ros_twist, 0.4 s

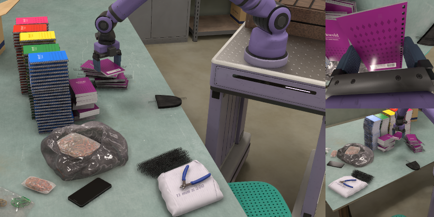R 611 -653 190, 0 1 -100, -87 49 1, 86. Camera 2280 283 1074, -81 -33 -49, -40 92 4

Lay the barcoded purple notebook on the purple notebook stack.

twist: {linear: {x: 0.169, y: -0.077, z: -0.011}, angular: {x: 0.00, y: -0.01, z: -0.61}}
gripper: {position: 0.084}
